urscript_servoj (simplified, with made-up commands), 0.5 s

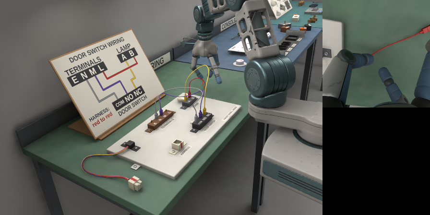R joints -13 38 26 92 -1 62 91, 602 -136 74, 0 0 -100, -43 -90 0, 20, tips 0 -19 158, 125 0 138, 0 20 158, -125 0 138. Torso joints 558. Base. Camera -187 862 601, 65 -60 -47, -70 -71 -8
servoj([-0.2354, 0.6699, 0.4590, 1.6009, -0.0095, 1.0815, 1.5891])
rq_move(223)
set_thumb([0.000, -0.019, 0.158])
set_index([0.125, 0.000, 0.138])
set_middle([0.000, 0.020, 0.158])
set_ring([-0.125, 0.000, 0.138])
set_torso([0.558])
set_base([0.000, 0.000, 0.0000])

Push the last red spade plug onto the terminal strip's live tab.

servoj([-0.2572, 0.6822, 0.5270, 1.6488, -0.0082, 0.9656, 1.6446])
rq_move(224)
set_index([0.124, 0.000, 0.137])
set_ring([-0.124, 0.000, 0.137])
set_base([0.000, 0.000, 0.0001])
